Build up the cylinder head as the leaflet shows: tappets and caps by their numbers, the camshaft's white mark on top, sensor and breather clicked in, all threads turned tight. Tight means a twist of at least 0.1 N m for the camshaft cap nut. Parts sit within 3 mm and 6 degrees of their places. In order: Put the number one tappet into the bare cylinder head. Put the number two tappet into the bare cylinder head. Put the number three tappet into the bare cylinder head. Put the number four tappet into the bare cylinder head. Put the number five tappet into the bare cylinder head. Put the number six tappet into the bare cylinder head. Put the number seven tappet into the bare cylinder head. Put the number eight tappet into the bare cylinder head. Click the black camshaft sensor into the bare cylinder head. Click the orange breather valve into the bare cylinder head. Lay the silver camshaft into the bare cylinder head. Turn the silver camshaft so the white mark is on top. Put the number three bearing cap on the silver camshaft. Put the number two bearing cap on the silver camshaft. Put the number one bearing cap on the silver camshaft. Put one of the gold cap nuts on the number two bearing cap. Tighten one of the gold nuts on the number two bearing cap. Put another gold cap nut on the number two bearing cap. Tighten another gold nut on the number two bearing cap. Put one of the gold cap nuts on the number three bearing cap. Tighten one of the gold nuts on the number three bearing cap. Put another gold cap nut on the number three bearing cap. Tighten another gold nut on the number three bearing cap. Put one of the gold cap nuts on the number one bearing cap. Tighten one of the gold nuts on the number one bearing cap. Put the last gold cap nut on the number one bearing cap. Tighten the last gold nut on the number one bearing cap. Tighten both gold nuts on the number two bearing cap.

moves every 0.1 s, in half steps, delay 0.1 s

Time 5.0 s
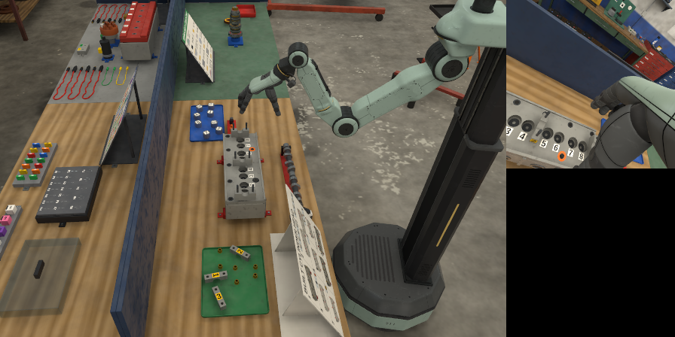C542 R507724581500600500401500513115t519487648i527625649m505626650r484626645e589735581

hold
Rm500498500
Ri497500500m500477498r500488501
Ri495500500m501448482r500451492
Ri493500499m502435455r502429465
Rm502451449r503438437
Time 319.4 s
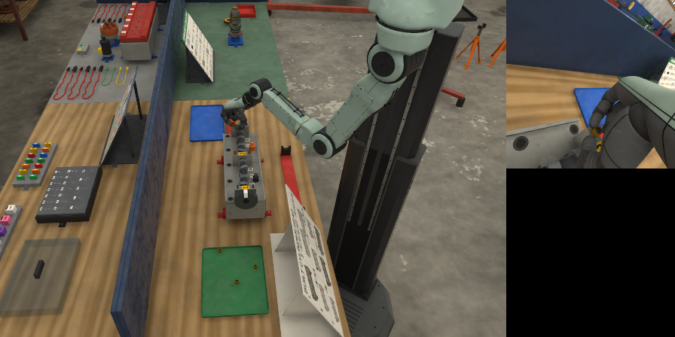C542 R480765611500600500425500566006t522538629i525573629m508553589r486549580e568722535

R511498534500490500500
R506498515499478503500i497504502
R489500489499468503500i500500499
R485500484500468500500i500499499
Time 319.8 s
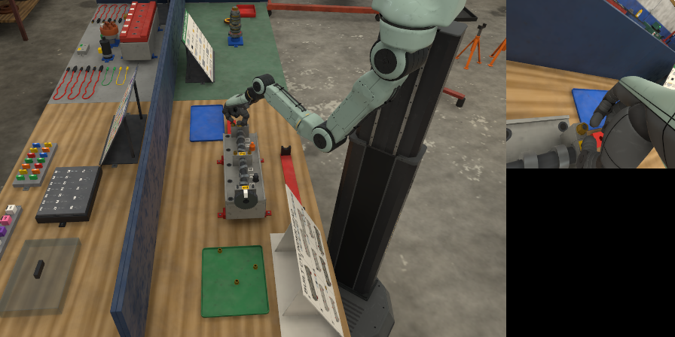C542 R482765617499600500418500557008t522538629i523576632m508553589r486549580e566720539

R489500487500480500500
hold
hold
R504498505
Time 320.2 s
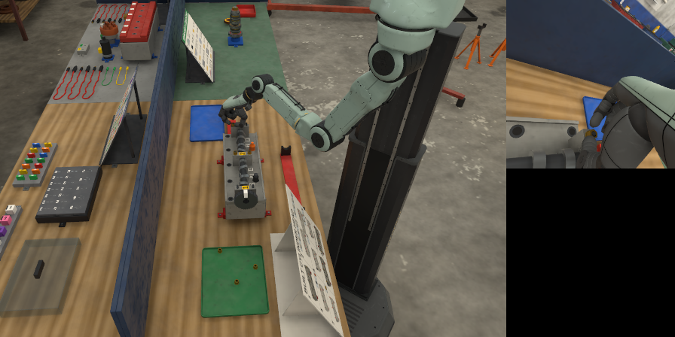C542 R480765614500600500411500546007t522538629i524576631m508553589r486549580e566720540

R503500503
hold
Rt500502500i500496500
R501500502500498500500t500504500i501495500
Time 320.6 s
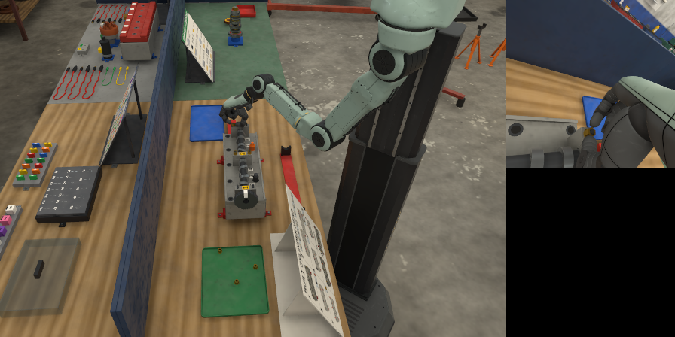C542 R480765614499600500411500546007t522538629i524575631m508553589r486549580e566719540

Ri501495500
R500498500500502500500t500503500i501495500
Rt500498500i501495500
R499500498500498500500t500503497i500495497r500500499
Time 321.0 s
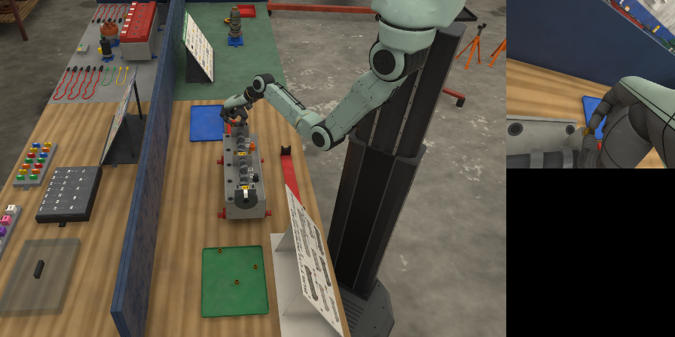C542 R480765614499600500411500546002t522540629i524570631m508553589r486549580e566719540

Rt502514492i503487491m500500497r500500497
R502500499500500500500t503523487i504480486m500500496r500500496
R503498501500510500500t503524486i504478485
R503498501500526500500t503525486i504477484m500500496r500500497
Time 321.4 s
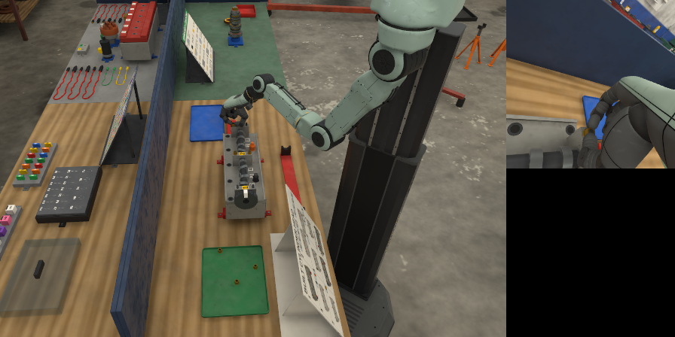C542 R480765614499600500411500546000t523542627i526569630m508553586r487549577e566719541

R506498504502536499500i504476484m500500496r500500497
R508498505502538499500r500500497
R511500507500538500500m500500496r500501497
R511500507500538500500m500500496r500501497
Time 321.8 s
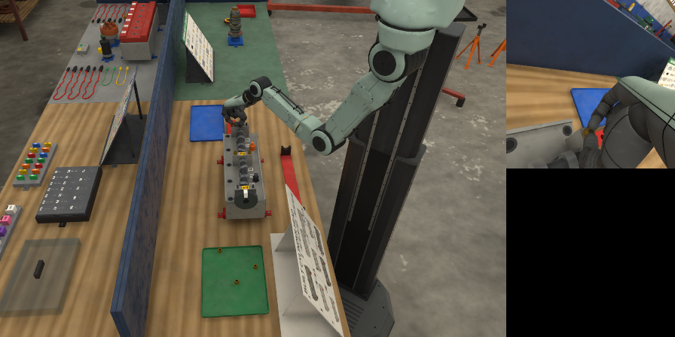C542 R481765614499600500426499568000t522542628i525569631m508553582r487549573e566721537

R513500506499530498500
Rm500500497r500501497
hold
R510500505500502500500m500501498r500501497
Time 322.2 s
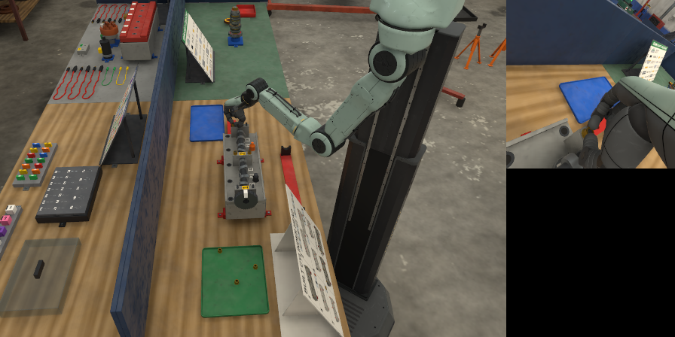C542 R481765615500600500438500579000t522542628i525569631m508553578r486550570e566721535

hold
hold
hold
hold
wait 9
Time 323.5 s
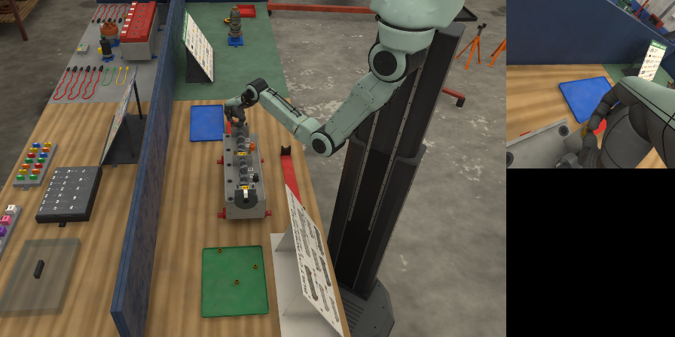C542 R481765615500600500439500579000t523542629i525568631m508554576r486551567e566721535

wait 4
R503502501t503517491i503484490r500501500
R499502498t501504498i501496498r500501500
R499502496t500499500i501500500r500499500
Ri501501500r500499500
Rt501499500i500501500
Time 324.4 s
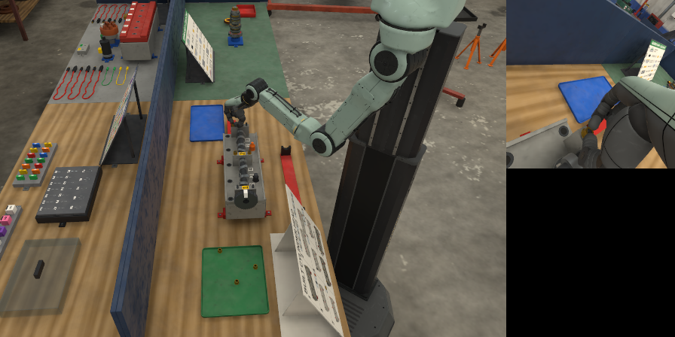C542 R481765615500600500439500579001t522542629i525569631m508554576r486551567e565721535

Rt501499500i500501500
Rt501496500i499504500
R500500500t500494500i498507499m500499505r500499504
Rt500495500m500498508r500499506
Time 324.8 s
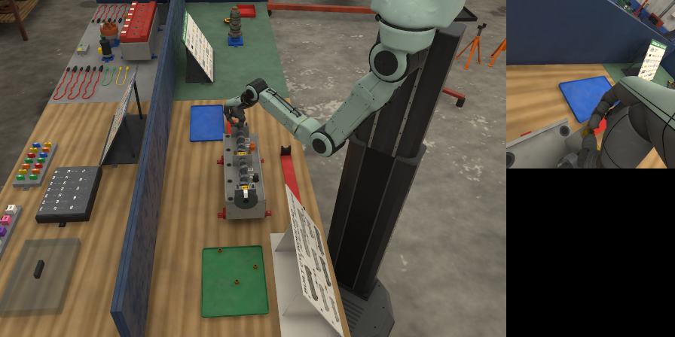C542 R481765614500600500439500579004t523540629i525571631m508554576r486551567e565721535

R500494500t499499500i499503500m500498509r500499506
R500478500i500499500m500500507r500499507
R500458496500498500500m500501505r500499506
R502434478500492500500t500501500i500499500r500499505
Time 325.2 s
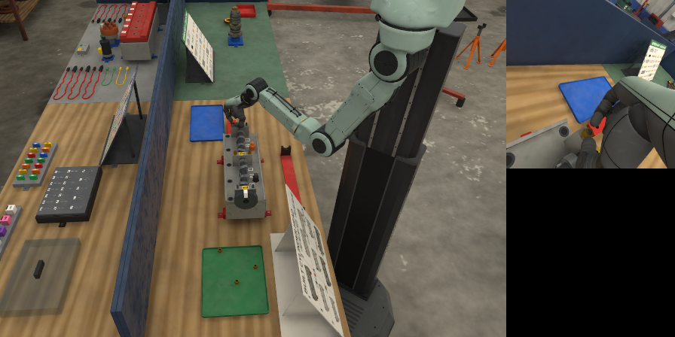C542 R481763614500600500439500579009t522536629i523577631m508552586r487549574e565721535

R503426456500486500500m500500502r500500503
R506444425499482498500
R507470401499480498500m500500501
R508490390500480500500
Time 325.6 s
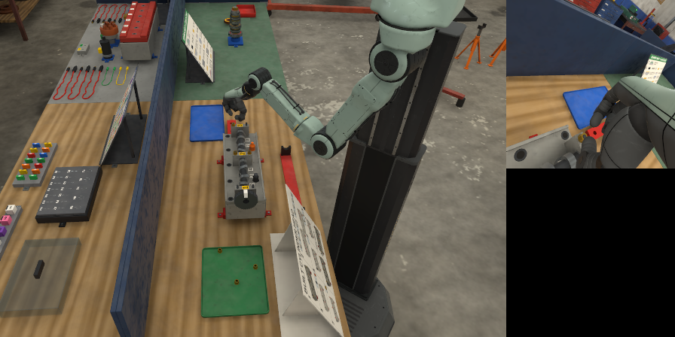C542 R482750605500600500432499573008t522537629i523576631m508552589r487548579e567722532

R509502388498480501500
R509512388497480499500
R508524397497480499500
R505544417497480499500
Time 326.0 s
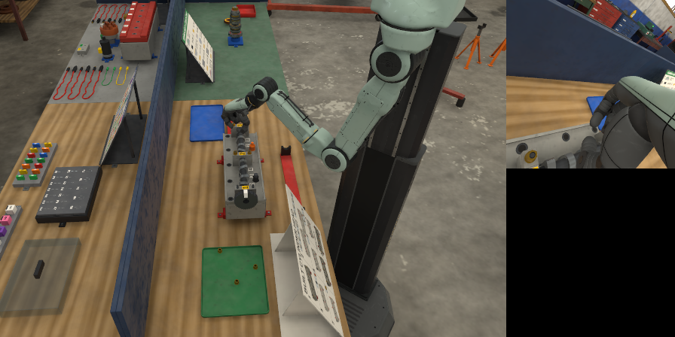C542 R484749581499600501422499562008t522537629i523576631m508552589r487549580e575727520

R504556443497482499500
R502550471
R502538493498496501500
R500532500
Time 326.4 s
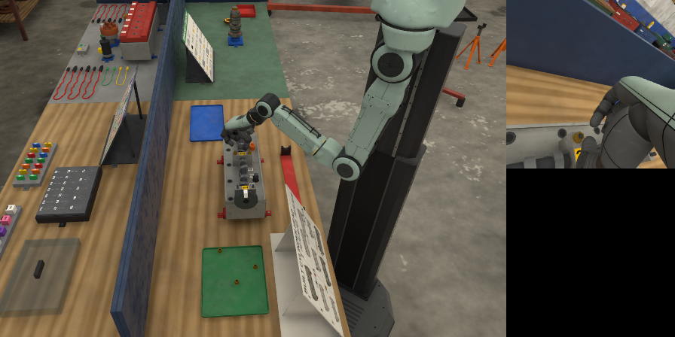C542 R485759568500600500415500553008t522537629i523576631m508552589r487549580e583729514

R500528500500500500500
R500516500
hold
hold
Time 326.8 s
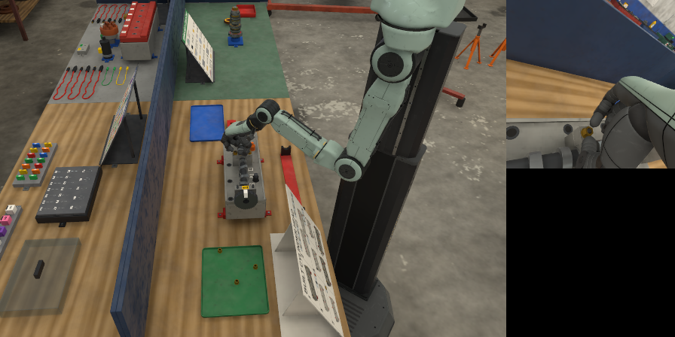C542 R484765568500600500415500552008t522537629i523576631m508552589r487549580e584729513

Rt500501500i500498500
R500500500500498500500t500504500i501495500
hold
Ri501495500
Rt500502500i500495500
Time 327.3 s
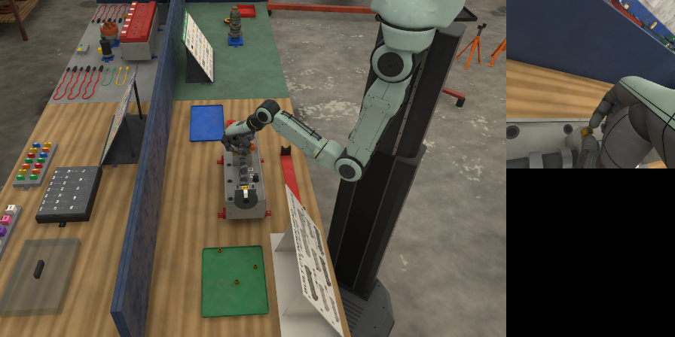C542 R484765568500600500414500551003t522540629i524572631m508552589r487549580e584729513

Rt500502500i500495500
Rt500498499i500499499
R502500499500504500500t501508495i502491494m500500498r500500498
R502502499500516500500t502518489i504483488m500500496r500500496
R501502497500528500500t503524486i505477484
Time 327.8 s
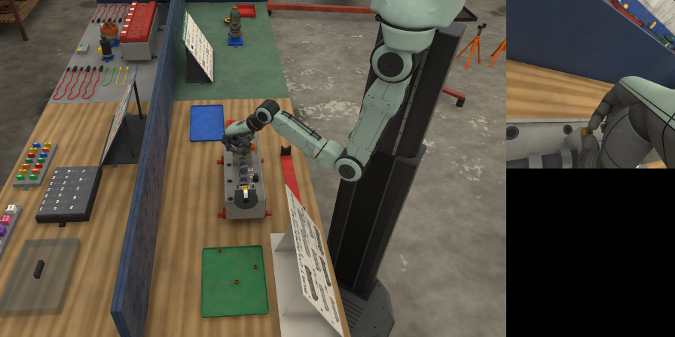C542 R484765568500600500415500553001t522541628i524569630m508552589r487549579e584729513

R504500499500534500500i505478485m500500496r500500496
R507500502500536500500t504524487i505476485m500500496r500500497
R510502503500536500500i505476484m500500496r500500497
R510502503502534499500t505524486m500500496r500501497
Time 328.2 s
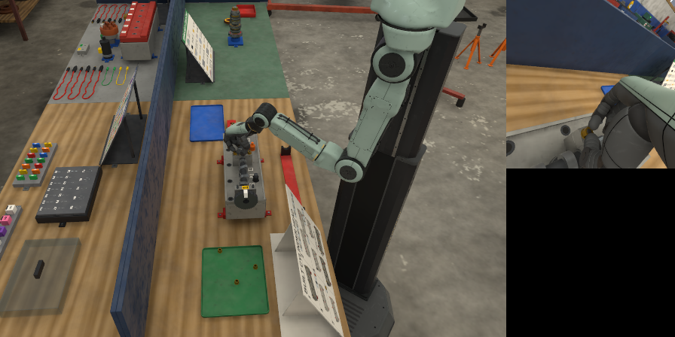C542 R485765568500600500430500571000t521542628i525569630m508552584r487549574e584729512

R510504503502520499500m500500496r500501497
hold
Rt506524485i505476484m500500497r500501497
Rt505518490i505478486m500501497r500501497
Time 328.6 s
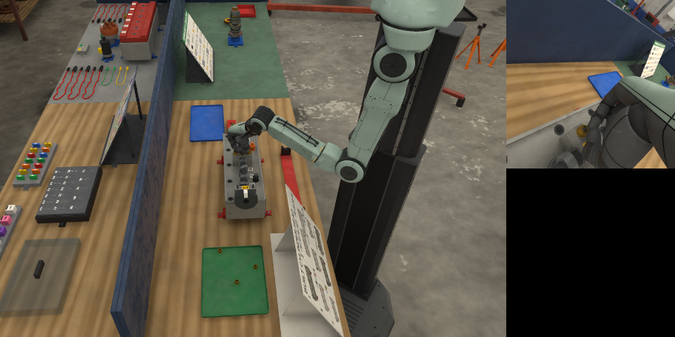C542 R486765569499600501442499581000t521551624i525564629m508553579r487550571e584729512

R496500491500500500500m500501498
R493500488t503511494i503486492m500500502r500499502
R488502485t502497500i500501498m500499508r500499506
Rt501487503i498511501m500499507r500499509
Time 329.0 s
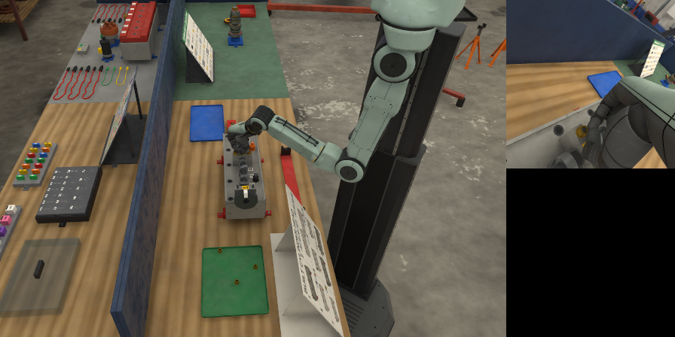C542 R486765569499600501443499582000t521551626i525563629m508553577r487550568e584729512

R490504485499500498500t502486504i499512501m500500510r500500508
R491502486499498498500t504484505i499510502r500499506
R493502492500496500500t505489503
Rt501498500
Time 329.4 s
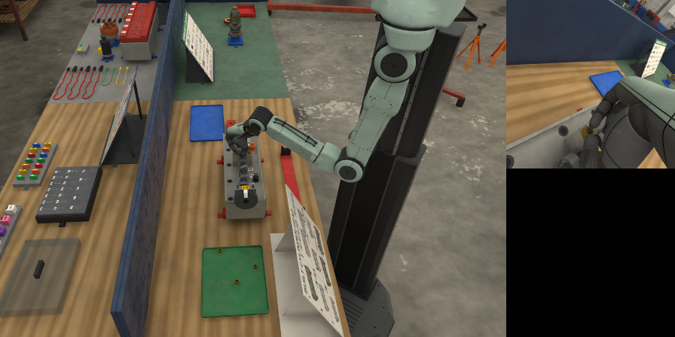C542 R485765567500600500442500582006t522538629i524575630m508552588r487549578e583729512

R503500503500500500500
Rt499503499
hold
hold
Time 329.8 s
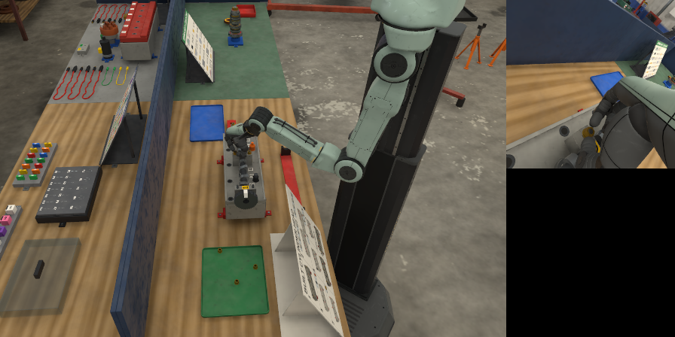C542 R485765567500600500442500581009t523536629i524576631m508552589r487548580e583729512

hold
R500476500
R500454500500498500500
R499448496499480503500
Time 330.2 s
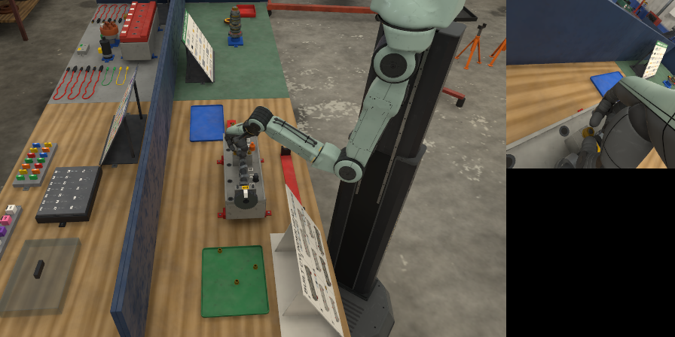C542 R485763567500600500442500581008t522537628i524576631m508552589r487548580e583729512

R496454491497462503500
R491468482497452503500
R486480473495448504500
R483488468493446505500
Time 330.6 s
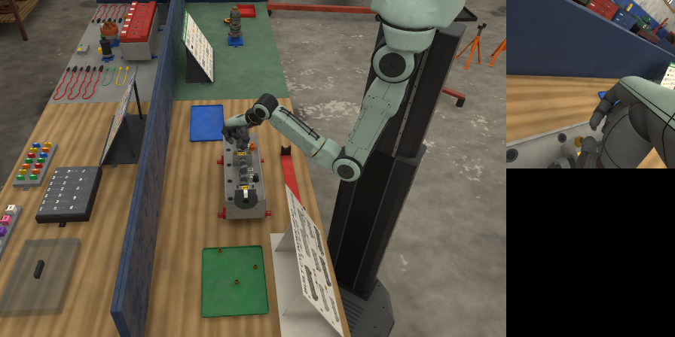C542 R484754564498600498424500565008t522537628i524576631m508552589r487548580e582729513

R482494464493446503500
R478502459494448502500
R477504455494448502500
R475506450492446501500
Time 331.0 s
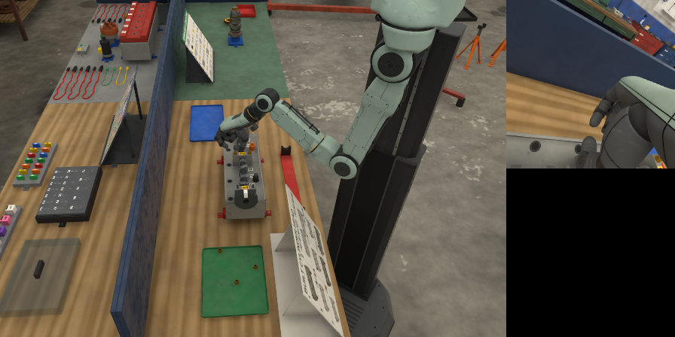C542 R480752556498600494404500529008t522537628i524576631m508552589r487548580e580728516

R474510448492446501500
R474514448491446499500
R473514446491446499500
R470514443493446498500
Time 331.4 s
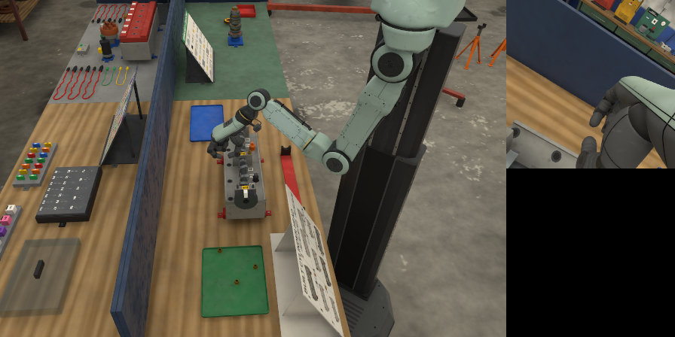C542 R474754545501599488401500488008t522537628i524576631m508553589r487548580e573727519

R472518442493448498500
R473518440492448497500
R477518438494446496500
R480520437494446496500
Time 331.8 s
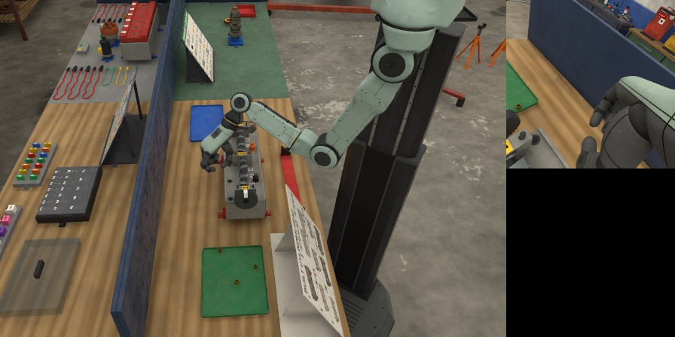C542 R468758532508599486414500449008t522537628i524576631m508553589r487548580e562723523

R486520435494448496500
R491520431494448496500
R495522429496446495500
R502522426496446495500
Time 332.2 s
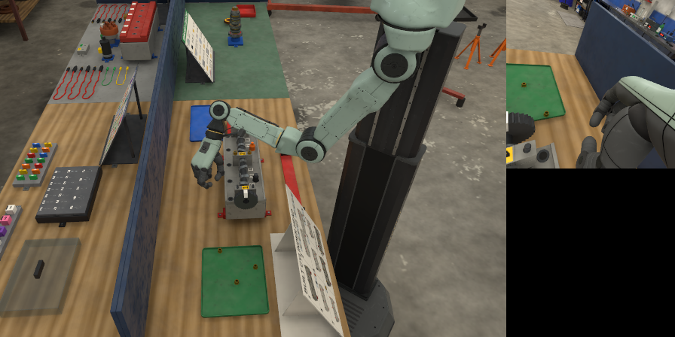C542 R466762518517598487441500419008t522537628i524576631m508553589r487548580e550718523

R511522423498448494500
R522526417498448494500
R531526413498448494500
R547528409500450494500
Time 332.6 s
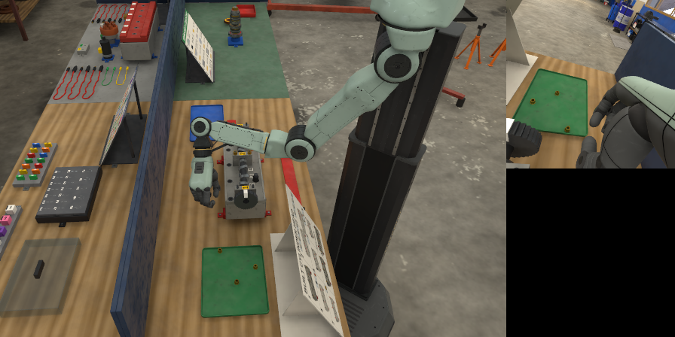C542 R468768501525597495479500402008t522537628i524576631m508553589r487548580e540713518

R561532406500452494500
R570536407500454494500
R571538411500456496500
R570548414500460496500
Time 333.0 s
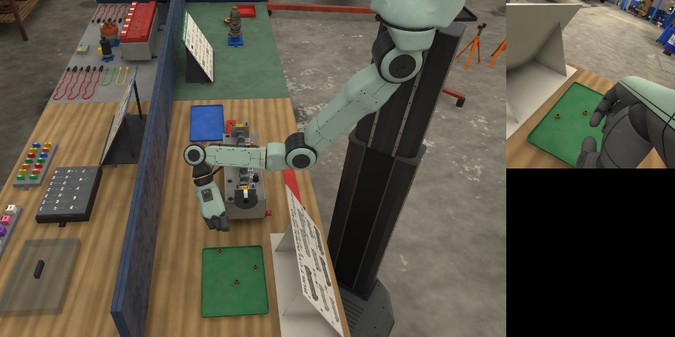C542 R481775481530595506517500401008t522537628i524576631m508553589r487548580e539713507

R566560421500462496500
R551572438499468496500
R537578452499474498500
R525572469499482498500
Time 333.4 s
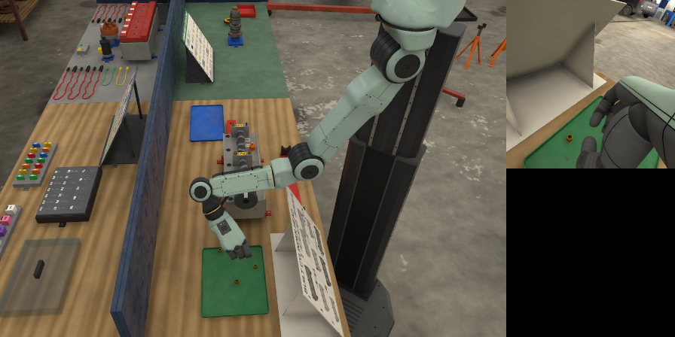C542 R495788465530594515545500411008t522537628i524576631m508553589r487548580e541714497

R511560485499490498500
R502538495500496500500
hold
R500502500
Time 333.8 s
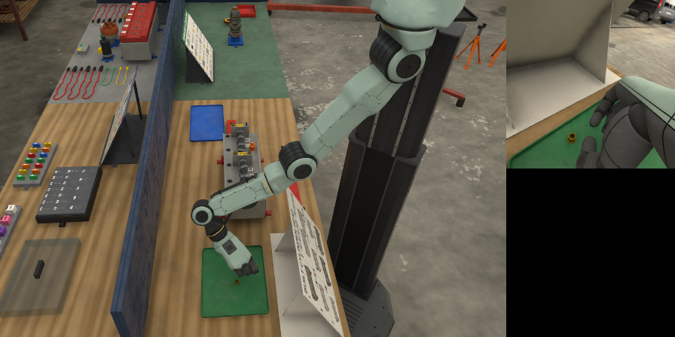C542 R499801460530594519554500416008t522537628i524576631m508553589r487548580e534708492

hold
hold
R508506503
R517512511
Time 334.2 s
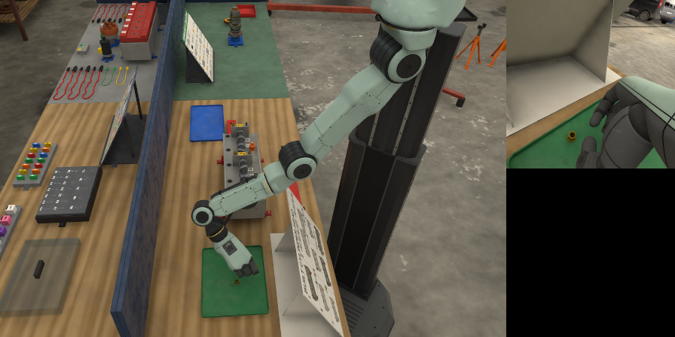C542 R499801460529594519554500416008t522537628i524576631m508553589r487548580e534708492

R525522516
R530530516
R524532512
R508528505
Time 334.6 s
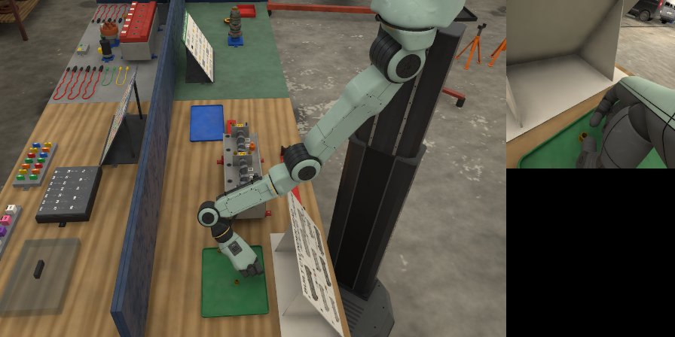C542 R504806463529594518553500416008t522537628i524576631m508553589r487548580e539712493

R500520500
hold
hold
hold
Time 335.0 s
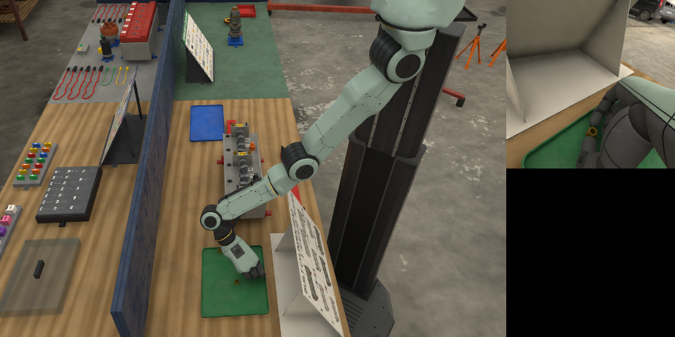C542 R505810464529594519554500416008t522537628i524576631m508553589r487548580e537710493

hold
hold
R500500500500498500500i500498500
Rt500503500i500495500
